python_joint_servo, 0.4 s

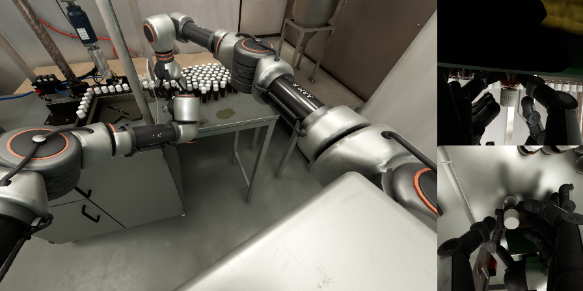R joints 91 14 -87 30 -92 92 -52, 747 -196 947, 0 0 -100, -37 -93 0, 37, tips 0 -28 145, 23 26 146, 0 27 146, -23 26 146. L joints 86 -17 -119 62 34 -62 16, 740 -198 907, 84 -9 -53, 9 100 -2, 21, tips 0 20 144, 23 -78 145, 0 -18 145, -23 -79 145. Torso joints 641. Camera 117 -39 1368, 56 -33 -76, -50 -86 0
right.servo_j([1.589, 0.241, -1.521, 0.524, -1.613, 1.613, -0.907])
right.gripper.move(0.037)
right.move_thumb(0.000, -0.028, 0.145)
right.move_index(0.023, 0.026, 0.146)
right.move_middle(0.000, 0.027, 0.146)
right.move_ring(-0.023, 0.026, 0.146)
left.servo_j([1.497, -0.291, -2.072, 1.082, 0.590, -1.075, 0.279])
left.gripper.move(0.021)
left.move_thumb(0.000, 0.020, 0.144)
left.move_index(0.023, -0.078, 0.145)
left.move_middle(0.000, -0.018, 0.145)
left.move_ring(-0.023, -0.079, 0.145)
torso.move(0.641)

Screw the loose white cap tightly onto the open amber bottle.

right.servo_j([1.587, 0.274, -1.524, 0.591, -1.609, 1.610, -1.642])
right.move_thumb(0.000, -0.029, 0.145)
left.gripper.move(0.006)
left.move_thumb(0.000, -0.009, 0.128)
left.move_middle(0.000, 0.025, 0.119)
left.move_ring(-0.023, -0.078, 0.145)
